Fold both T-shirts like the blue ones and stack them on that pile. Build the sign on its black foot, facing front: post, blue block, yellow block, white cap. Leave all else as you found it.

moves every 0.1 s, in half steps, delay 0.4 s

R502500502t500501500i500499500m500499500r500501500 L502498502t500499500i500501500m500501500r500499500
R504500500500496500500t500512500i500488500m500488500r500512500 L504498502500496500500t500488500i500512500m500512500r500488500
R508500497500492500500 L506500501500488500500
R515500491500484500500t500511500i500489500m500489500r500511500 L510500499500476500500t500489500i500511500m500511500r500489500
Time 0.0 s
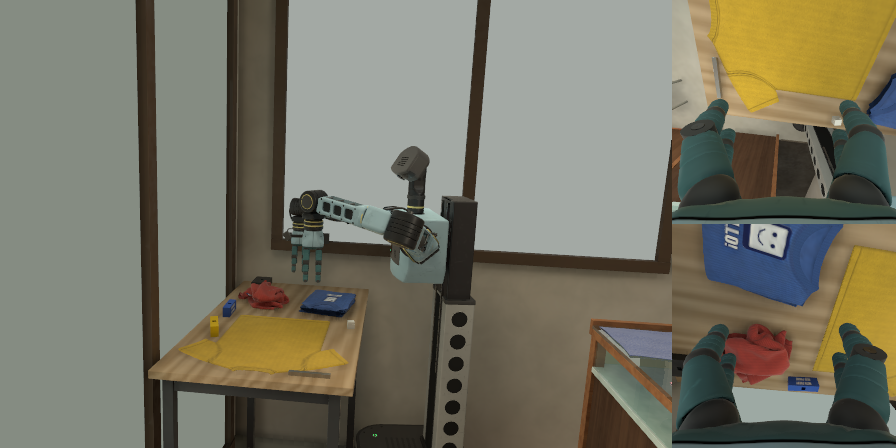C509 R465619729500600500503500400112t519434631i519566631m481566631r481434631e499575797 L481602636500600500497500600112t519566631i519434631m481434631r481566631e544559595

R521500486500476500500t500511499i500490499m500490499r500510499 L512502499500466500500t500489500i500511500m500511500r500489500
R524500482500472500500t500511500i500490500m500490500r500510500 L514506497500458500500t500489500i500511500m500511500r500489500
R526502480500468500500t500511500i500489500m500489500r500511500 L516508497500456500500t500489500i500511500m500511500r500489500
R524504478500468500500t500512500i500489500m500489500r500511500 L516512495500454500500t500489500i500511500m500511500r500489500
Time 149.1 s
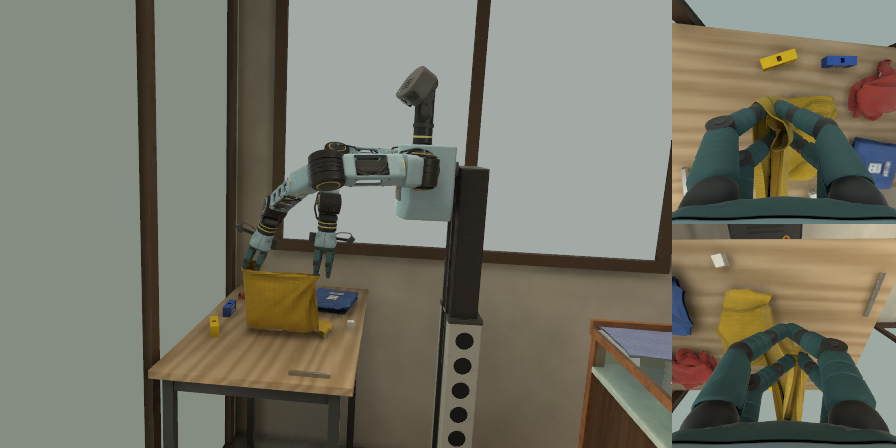C509 R489605649494600501490500401000t519498631i519507633m481520632r481506627e496516717 L432605655467592520510482598000t519497629i519482632m481492632r481507628e490521587

R511498561502504500500 L508498567500504502500 B500517507
R511498561500504500500 L508498567500504502500 B501517507
R509500561500504500500 L508500569500504500500 B501517508
R509500563500504498500 L506500571500504500500 B501518508
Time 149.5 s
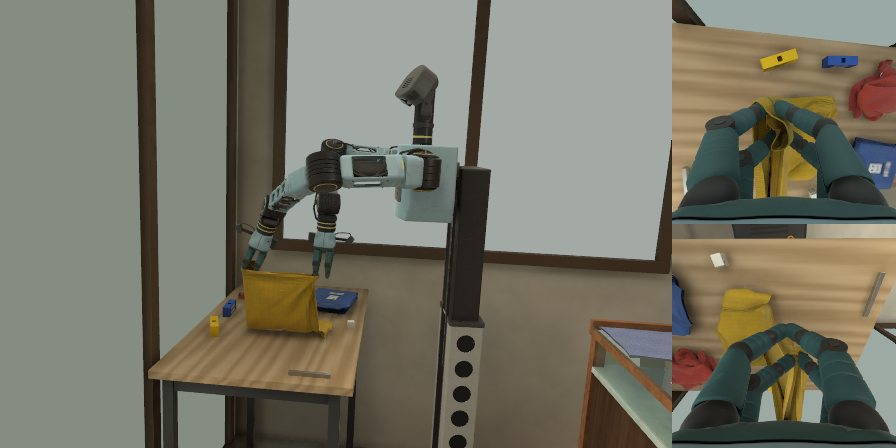C509 R488605649495600501490500401000t519498631i519507633m481520632r481506627e493513716 L431605655468592520510482598000t519497629i519482632m481492632r481507628e489522586

R509500563500504500500 L506498569502504500500 B501518508
R509498561500504500500 L508496567502504502500 B501518507
R509498559500504500500e510486549 L508498567502504502500 B501517507
R511500559e510488545 L508498567500504502500 B501517507
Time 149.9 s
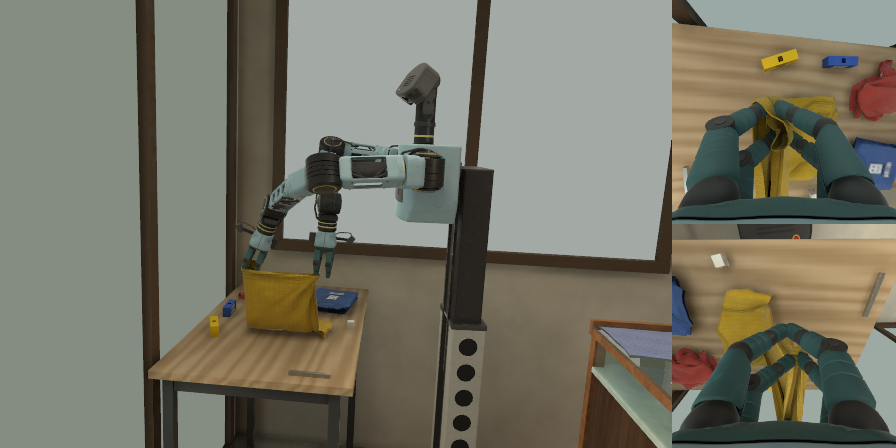C509 R489605649494600501490500401000t519498631i519507633m481520632r481506627e492511715 L432605655468593519510483598000t519497629i519482632m481492632r481507628e489523585

R511500559502504498500e510486543 L506500565500504502500 B500516507
R509500559502504498500 L507498563500504502500 B500516507
R509498555 L507498561 B501515507
R510498553500504500500 L507498557500504500500 B501515506
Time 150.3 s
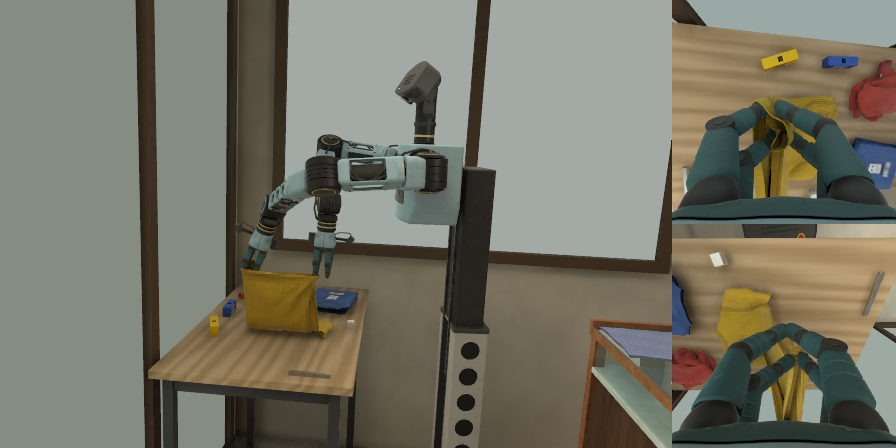C509 R488605649494600500490500401000t519498631i519507633m481520632r481506627e491509713 L432605655467592520510482598000t519497629i519482632m481492632r481507628e489525584

R506500549500504500500 L506500553 B501514506
R506500547500504500500 L506500551500504500500 B500513506
R508500543 L506498547 B500511505
R509498541 L506498545502504502500 B500511504
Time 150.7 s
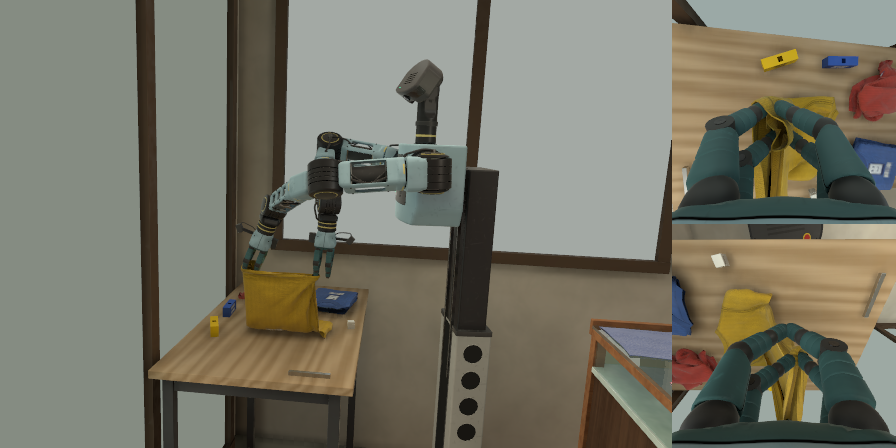C509 R489605649494600501490500400000t519498631i519507633m481520632r481506627e491508712 L432605655467592520510483598000t519497629i519482632m481492632r481507628e491527585

R509498537500502500500 L507498541 B501510504
R507498533 L505498537 B501509504
R506500527 L504498528 B501507504
R506500523500502498500 L504500524 B500506503
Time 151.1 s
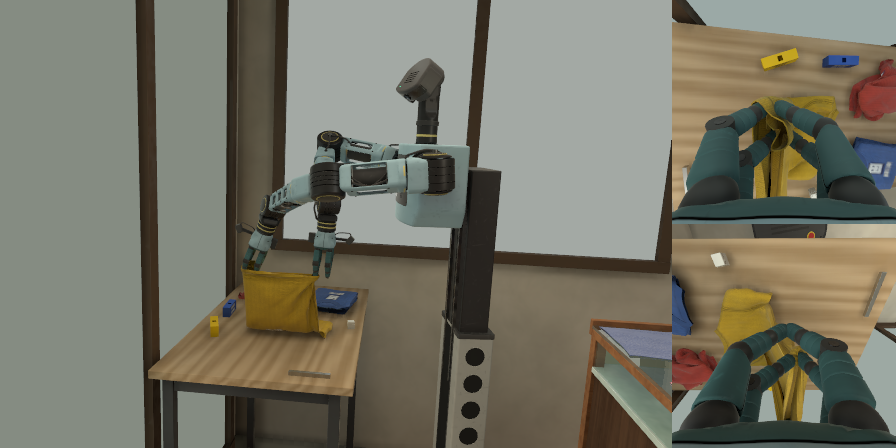C509 R488605649494600501490500401000t519498631i519507633m481520632r481506627e492507712 L432605655468593520510483598000t519497629i519482632m481492632r481507628e493529586

R506500519 L504498520 B500505502
R507498515 L505498516500502502500 B500504501
R507498511 L503498510
B500501501
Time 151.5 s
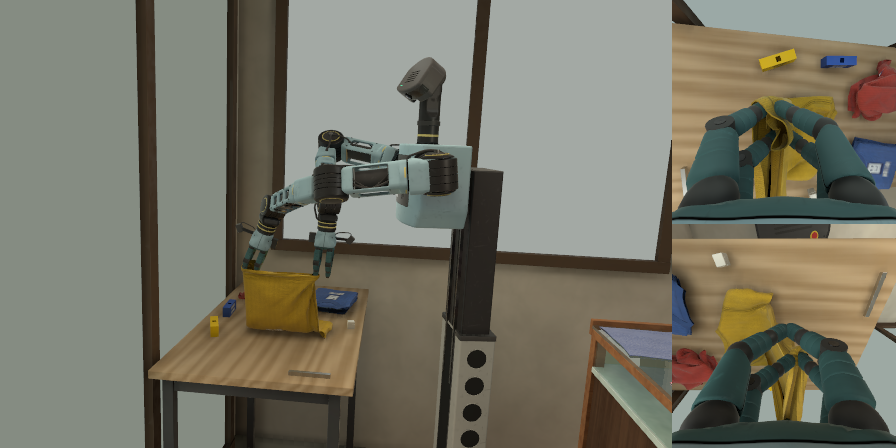C509 R488605650494600501490500400000t519498631i519507633m481520632r481506627e492506713 L432605656468592520510482598000t519497629i519482632m481492632r481507628e494530587

hold
L502498500500500500500
hold
hold
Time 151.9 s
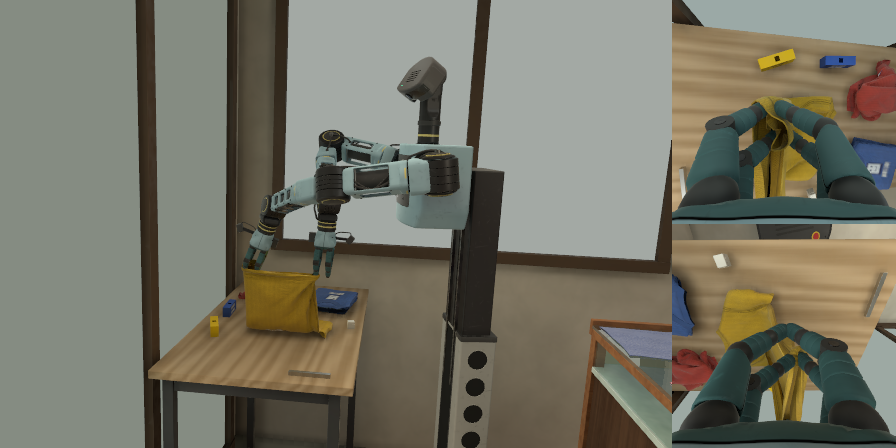C509 R489605650495600501490500401000t519498631i519507633m481520632r481506627e493506713 L432605657467592520511482598000t519497629i519482632m481492632r481507628e495531588

hold
R502498498
hold
hold
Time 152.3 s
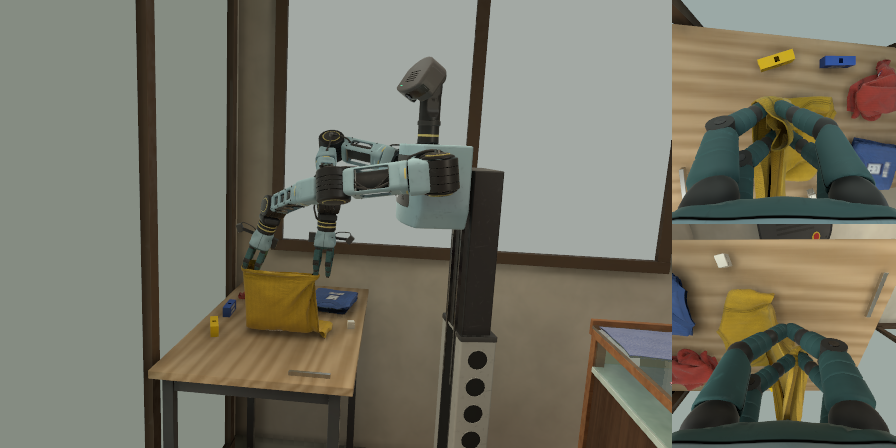C509 R489605651495600501490500401000t519498631i519507633m481520632r481506627e493506713 L432605657468592520511483598000t519497629i519482632m481492632r481507628e495531588

hold
hold
Re502504502 L504496496e498506498
Re504508504 Le496508496
R506498499e507512509 Le497512494
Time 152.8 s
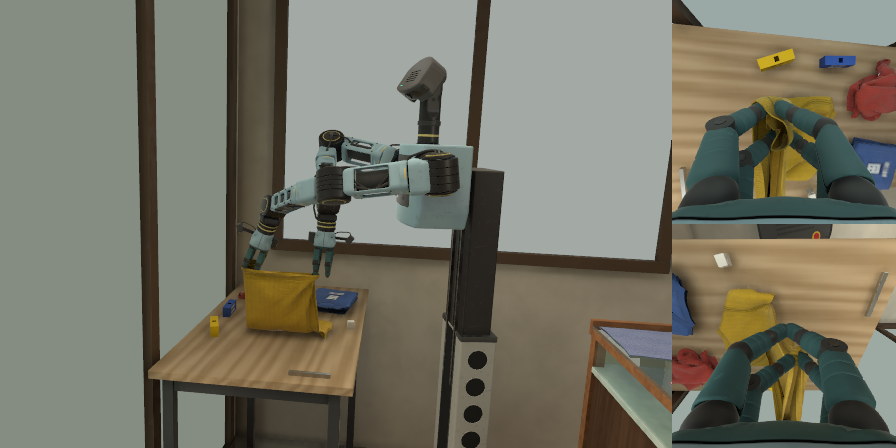C509 R488604651495600501490500401000t519498631i519507633m481520632r481506627e493506713 L432605657468592520511483598000t519497629i519482632m481492632r481507628e496531589

Re509516511 Le495514494
Re511518511 Le495518494
Re513522511 Le495520492
Re515524513 Le495522492
Re517528513 Le495526492
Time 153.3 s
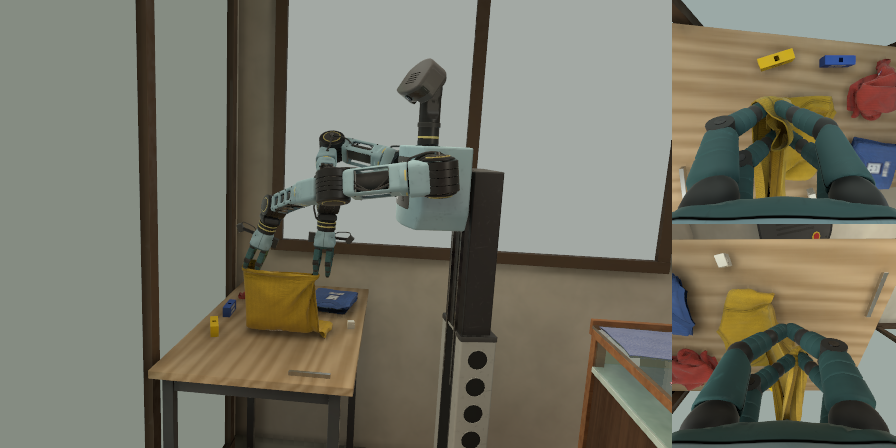C509 R488605651495600501490500401000t519498631i519507633m481520632r481506627e494508714 L432605657468592520511483598000t519497629i519482632m481492632r481507628e495532587

Re517530515 Le495528492
Re517532513 Le497528492
Re517532513 Le497530494
Re517534513 Le499530494
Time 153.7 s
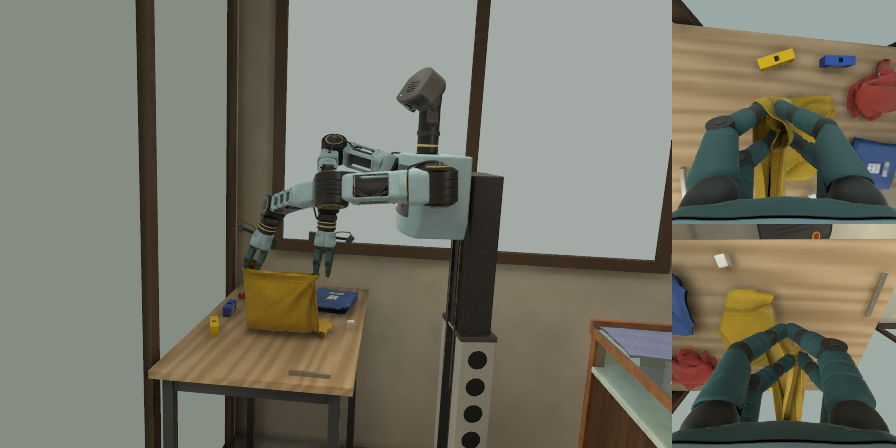C509 R488605651495600501490500401000t519498631i519507633m481520632r481506627e496511716 L432605657467592520511483598000t519497629i519482632m481492632r481507628e494535586

Re517534513 Le498530496
Re517534511 Le500530496
Re517536511 Le500530498
Re517538511 Le500532498
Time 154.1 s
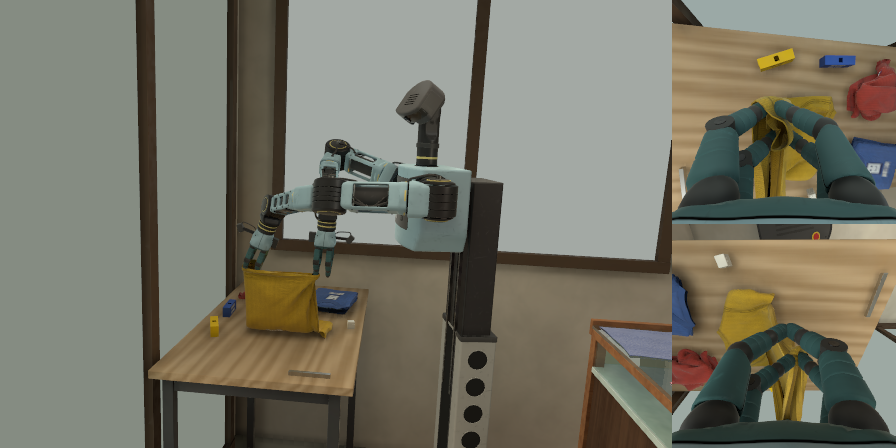C509 R488604651495600501490500401000t519498631i519507633m481520632r481506627e499516719 L432605657467592520511483598000t519497629i519482632m481492632r481507628e493539584

Re517538510 Le502532498
Re513534507 Le502530500
Re512530505 Le502526500
R502500498e508524505 L502498498e502520502
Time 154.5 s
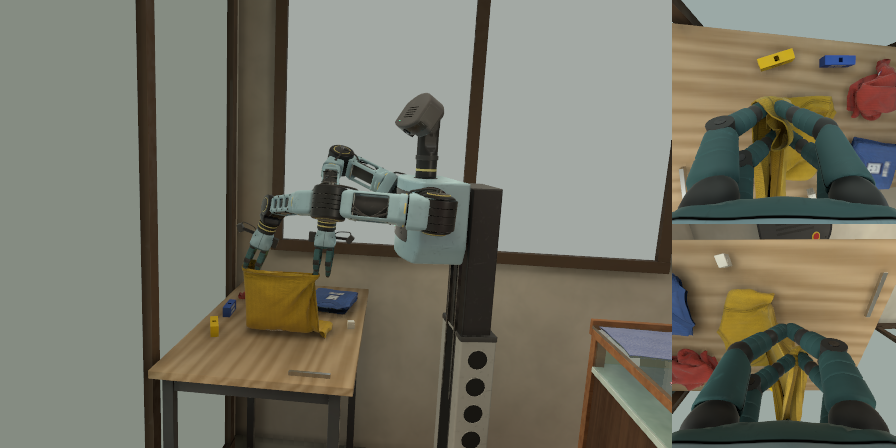C509 R488604651495600501490500401000t519498631i519507633m481520632r481506627e501521721 L432605657468592520511483598000t519497629i519482632m481492632r481507628e493543583

Re506520503 Le502516502
hold
hold
hold
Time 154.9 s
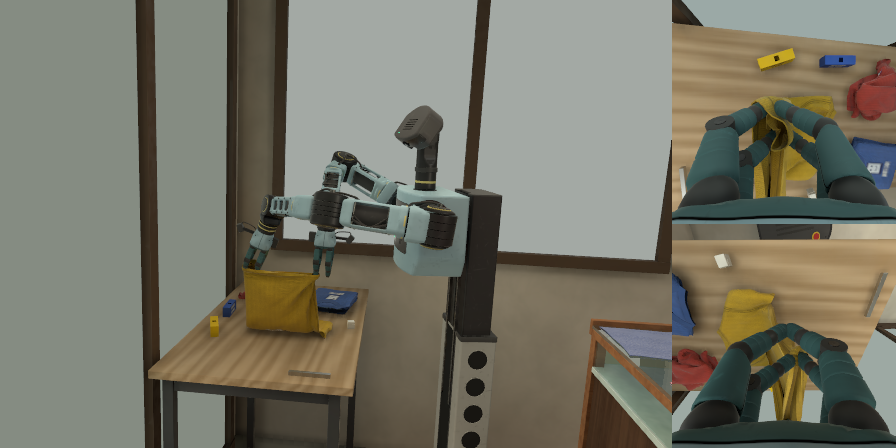C509 R488604651495600501490500401000t519498631i519507633m481520632r481506627e504526722 L432604657468592520511483598000t519497629i519482632m481492632r481507628e493547583

hold
hold
hold
hold
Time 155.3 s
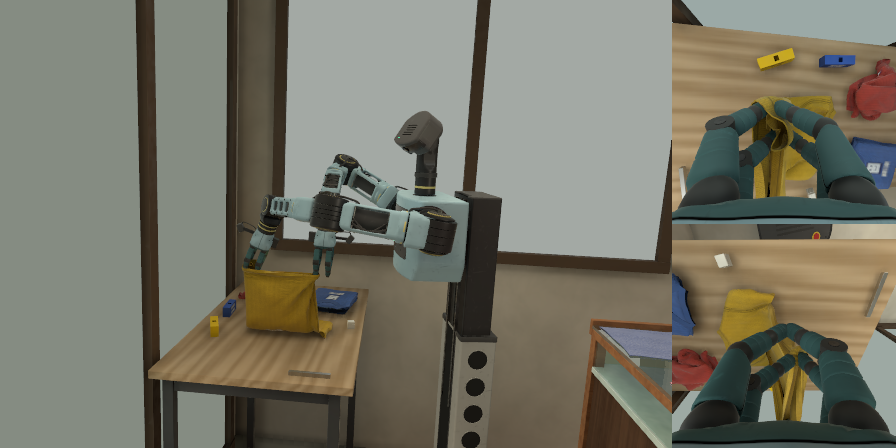C509 R488604651495600501490500401000t519498631i519507633m481520632r481506627e504527722 L432605657468592520511483598000t519497629i519482632m481492632r481507628e494548583

R503510488 L499508488
R502520478 L498516476500500500500
R499532464 L497530462502500498500
R498542454 L496540451502500496500
R497548446 L495548443
R497552444 L495550441500500496500
R497552444 L495550441500502496500
R497552444 L495552441501502494500
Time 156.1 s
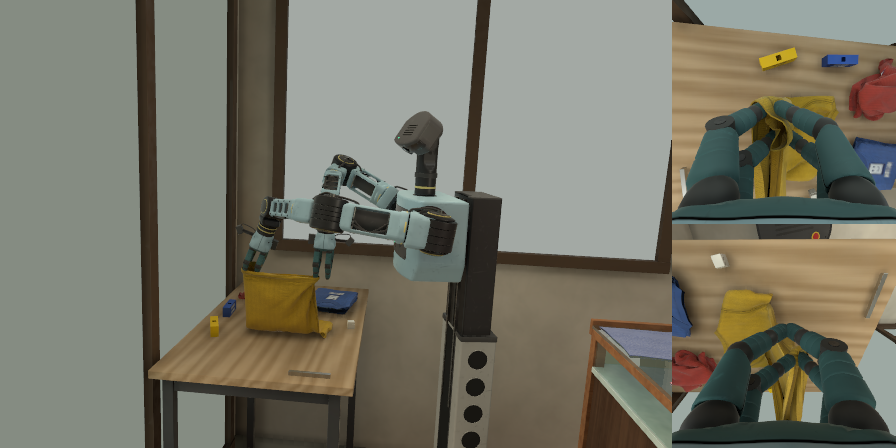C509 R488607648495600501490500401000t519498631i519507633m481520632r481506627e501528718 L432607654468593520511482598000t519497629i519482632m481492632r481507628e493549579

R497552444 L495552441
R497554442e472524433 L495552439503500494500
R497554442 L495552439
R497554442 L495552441502500496500
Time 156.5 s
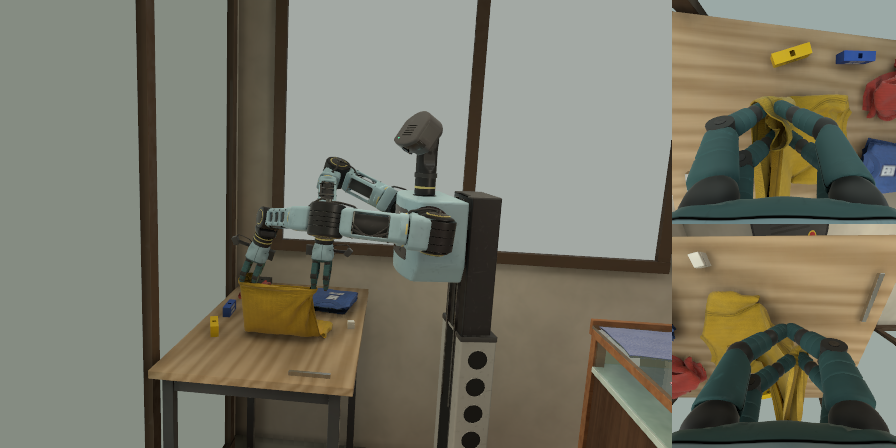C509 R487615640495600501490501401000t519498631i519507633m481520632r481506627e495531708 L431615646470593521511481598000t519497629i519482632m481492632r481507628e492553572

R497552444 L497552442500500496500
R497552444498500502500 L495552443500500496500
R497552444 L495552443500500496500
R495554443 L495554443500502496500
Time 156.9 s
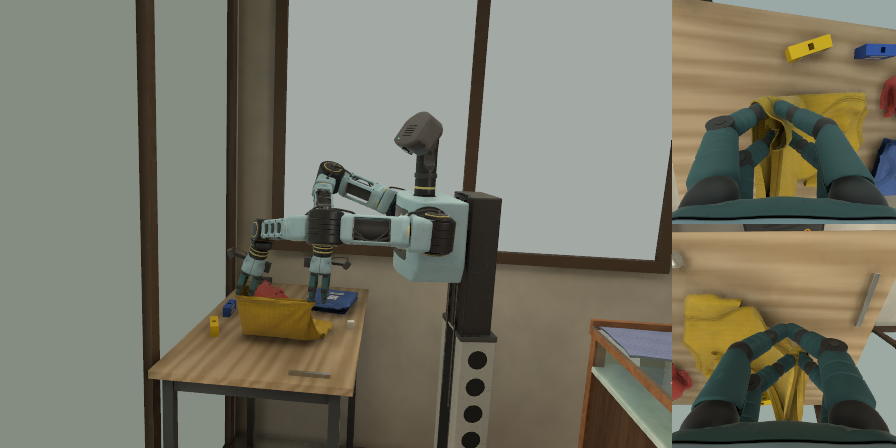C509 R486623631495600501490501401000t519498631i519507633m481520632r481506627e491535698 L430623637473594522510480597000t519497629i519482632m481492632r481507628e491557565

R495554443 L495552443
R495554443 L497552444
R497554444 L497550444
R497552444e497544440 L497550444
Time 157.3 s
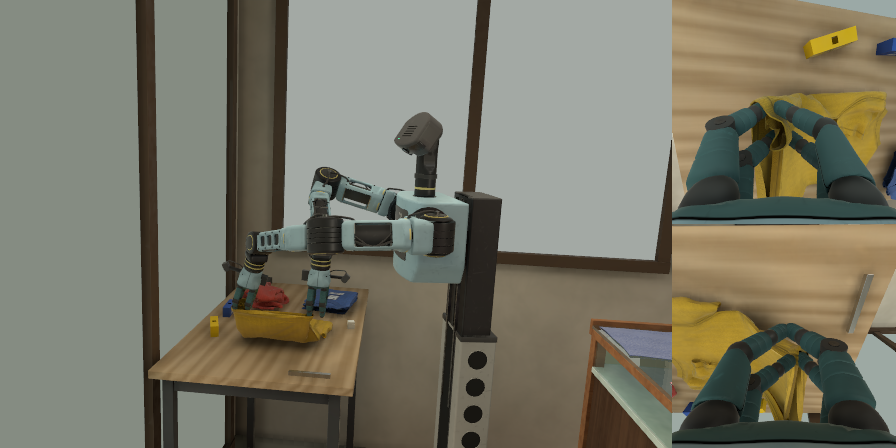C509 R485631623495600501490501401000t519498631i519507633m481520632r481506627e488540688 L429631629475594522510480597000t519497629i519482632m481492632r481507627e492561560

R497552446e501540438 L497550446
R497552446 L495552445
R497554446 L497554446
R497554446 L494552447
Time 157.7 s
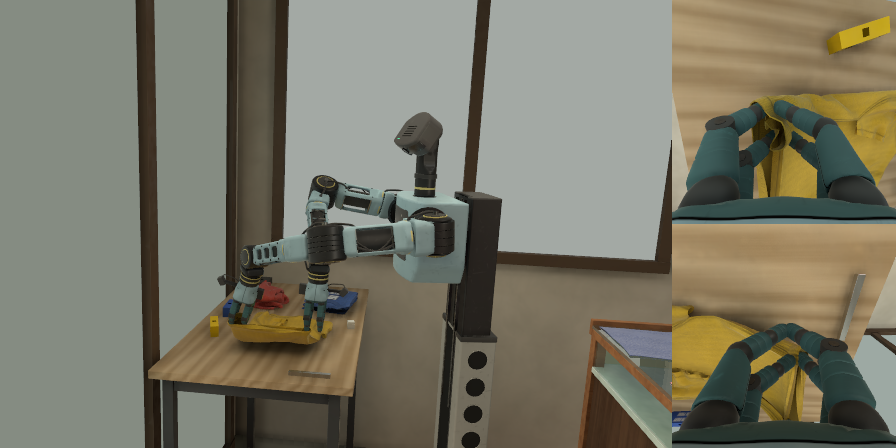C509 R484639614495600501489500401000t519498631i519507633m481520632r481506627e487547679 L428639620476594523510479597000t519497629i519482632m481492632r481507627e493565555

R496552449 L496550451
R498550456e512556459 L496546455
R499542464e511554469 L499540466
R500532474e508550481 L500530474
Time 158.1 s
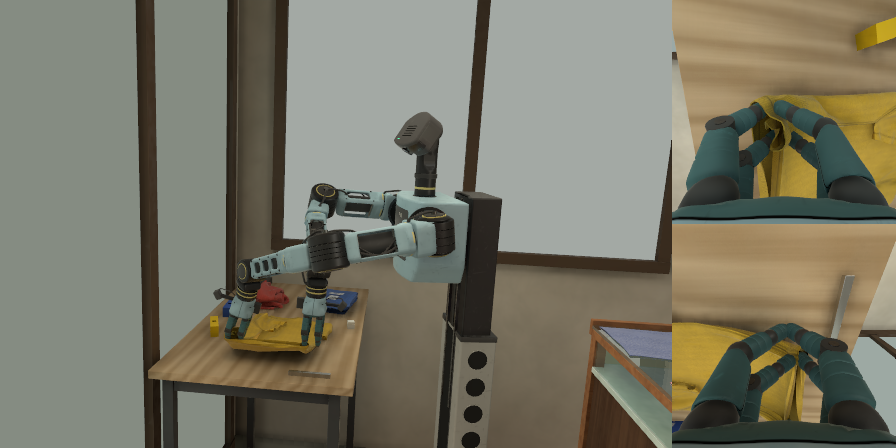C509 R483647606495600501490500401000t519498631i519507633m481520632r481506627e488554670 L427647611476594523510479597000t519497629i519482632m481492632r481507627e494569551

R501520484 L501520484
R503512492
hold
hold
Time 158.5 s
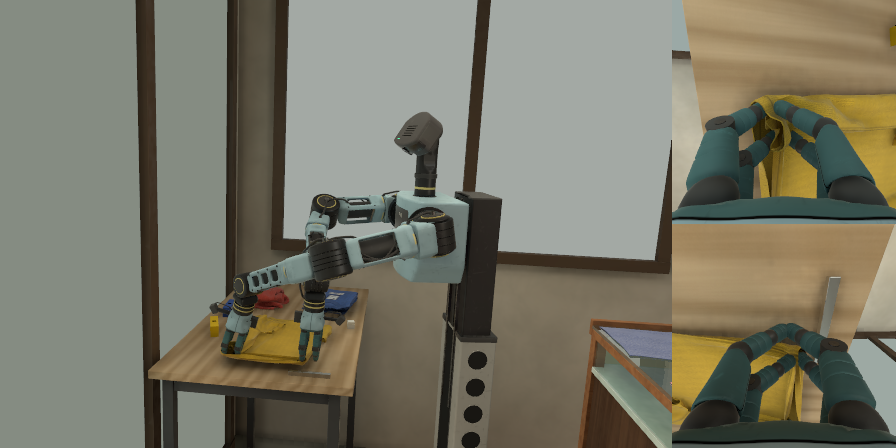C509 R482654599495600501490500401000t519498631i519507633m481520632r481506627e490561664 L426654605476594523510479597000t519497629i519482632m481492632r481507627e496572549

hold
hold
hold
hold
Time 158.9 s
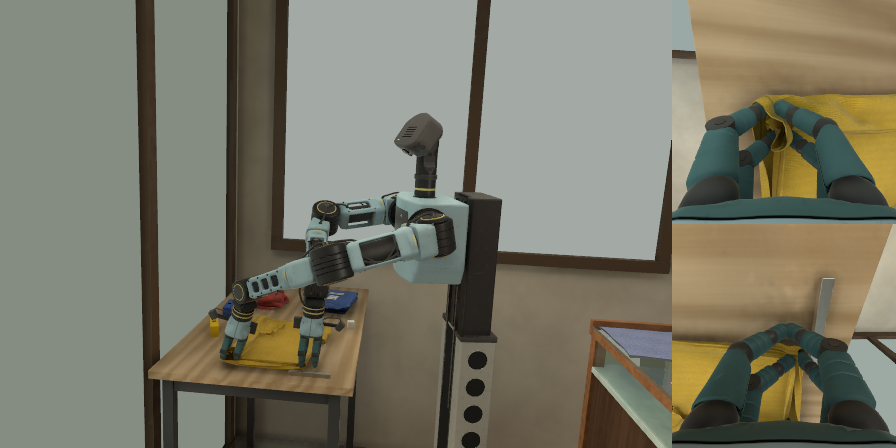C509 R482656597495600501490500401000t519498631i519507633m481520632r481506627e490564664 L426656603476594523510479597000t519497629i519482632m481492632r481507627e496573549

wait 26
Lt500481486i500540475m500536473r500473482
Lt500492493i500530484m500524483r500483490
L500496500t500512500i500510495m500502495r500502500
Lt500522502i500496499m500486499r500515503
Lt500525503i500492500m500484500r500518505
L502498502t500518502m500484502r500516504
Lt500507501i500494501m500493501r500507502
Li500498500r500502500
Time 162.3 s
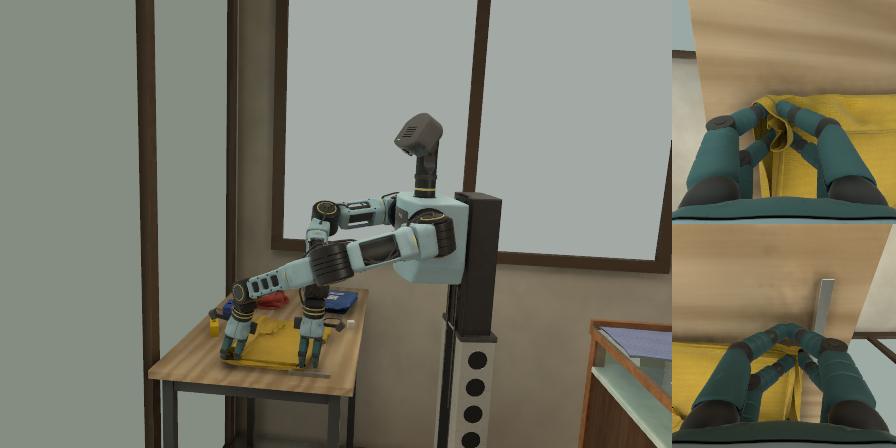C509 R482656597495600500490500401000t519498631i519507633m481520632r481506627e490564664 L426656603476594523510479597002t519504628i519486630m481491630r481507627e496573549

hold
hold
L502496500
hold
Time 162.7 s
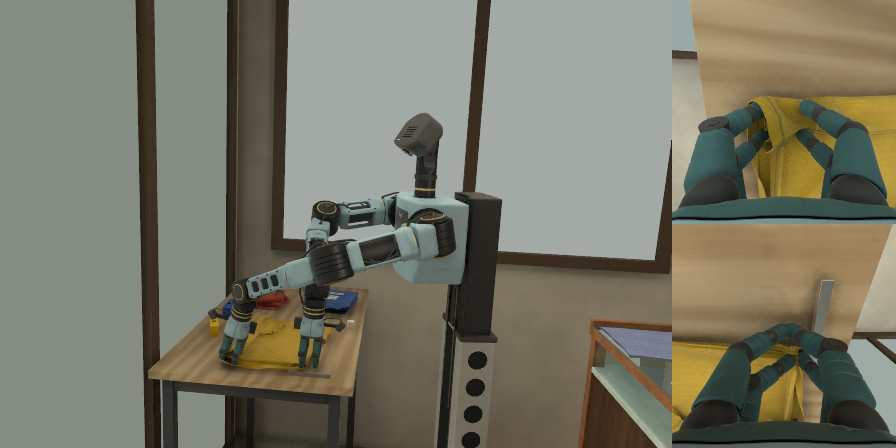C509 R482656597495600500490500401000t519498631i519507633m481520632r481506627e490564664 L426656603476594523510479597031t519524631i519477631m481476631r481523631e496573549

hold
L502496500
L502494500
L500486500494500497500
L500474498488500495500
L498460498481502492500
L499450494475502492500
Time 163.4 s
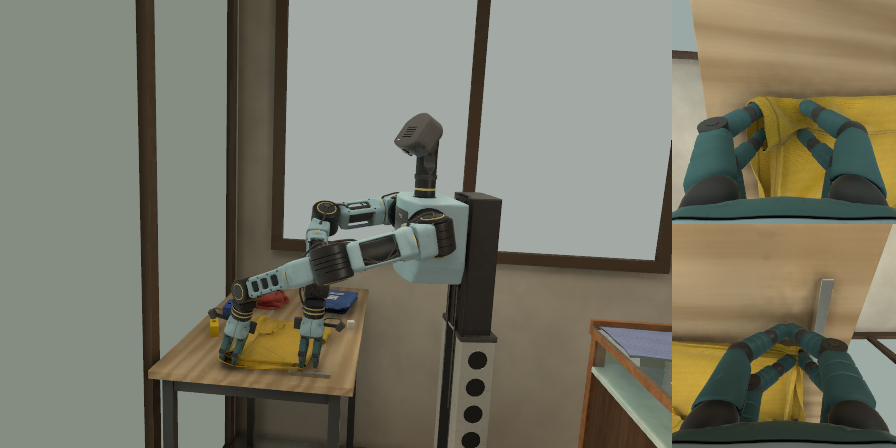C509 R482656597495600500490500401000t519498631i519507633m481520632r481506627e490564664 L426656603476594523510479597031t519524631i519477631m481476631r481523631e496573549

L499446488477502490500
L500444480481502488500
L501448470485500487500
L503452464489500487500
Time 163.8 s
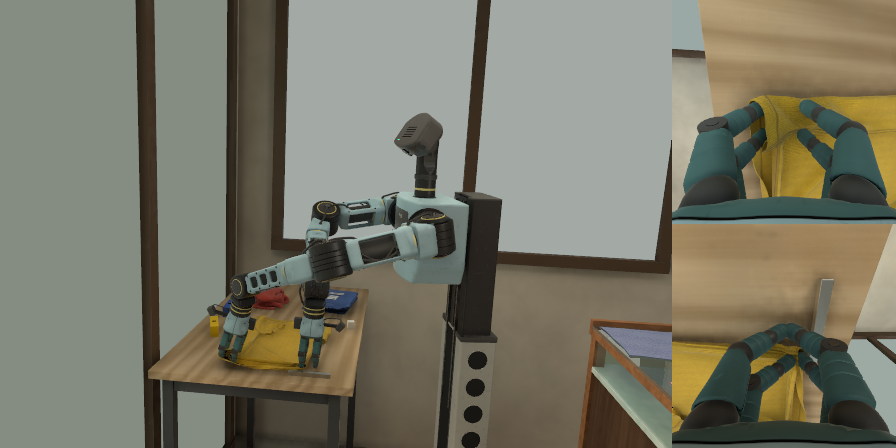C509 R482656597495600500490500401000t519498631i519507633m481520632r481506627e490564664 L425652602479596517510485598030t519523631i519477631m481476631r481523631e495570551

L504458458491500489500
L504464454491500489500
L502468454493500491500
L502474456493500491500
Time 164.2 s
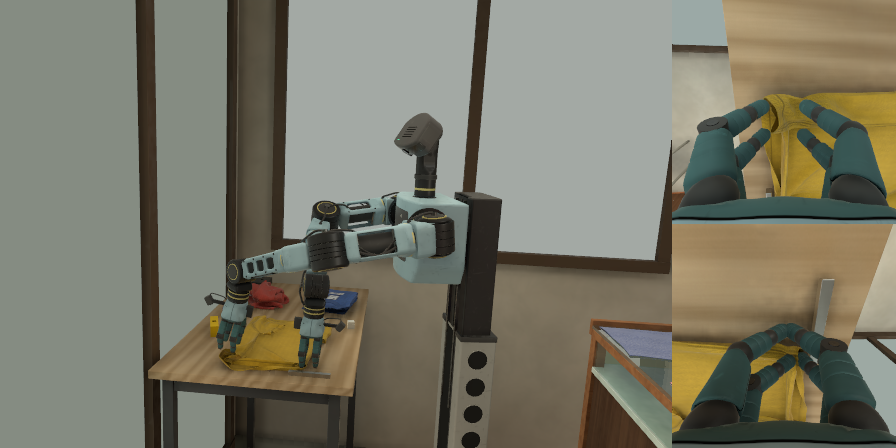C509 R482656597495600500490500401000t519498631i519507633m481520632r481506627e490564664 L425644599485599507511494599031t519523631i519477631m481476631r481523631e494565553

L503482462495500494500
L503486470
L504492482
L503494492498500498500
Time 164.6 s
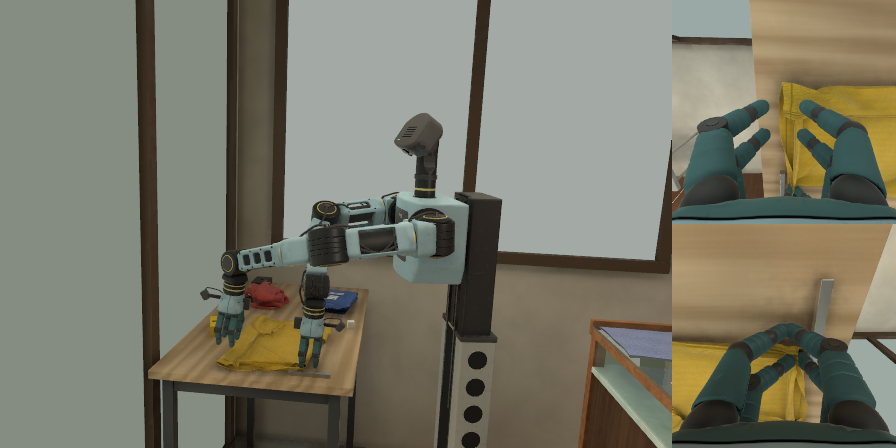C509 R482656597495600500490500401000t519498631i519507633m481520632r481506627e490564664 L425639592490599503510498599031t519523631i519477631m481476631r481523631e494563550

hold
hold
hold
hold
